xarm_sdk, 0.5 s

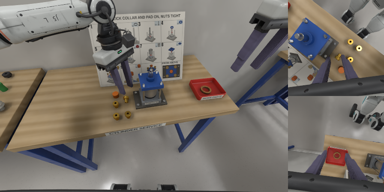R 463 -322 198, 0 0 -100, -19 98 0, 62. L 474 75 83, -10 -14 -99, -84 55 0, 37. Base. Head 0 50. Camera 147 1 424, 64 1 -77, 1 -100 0
right.set_servo_cartesian([463.0, -322.4, 198.4, -180.0, 0.0, -169.0])
right.set_gripper_position(413)
left.set_servo_cartesian([473.7, 75.3, 82.7, 179.7, -9.8, -123.2])
left.set_gripper_position(246)
base.move(0.0, 0.0, 0.0)
head.move(0.5, 50.3)

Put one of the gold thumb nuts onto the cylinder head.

right.set_servo_cartesian([463.0, -322.3, 198.5, -179.9, 0.0, -168.9])
left.set_servo_cartesian([477.7, 80.7, 61.1, 179.9, -19.3, -153.7])
base.move(-0.1, 0.0, 0.0)
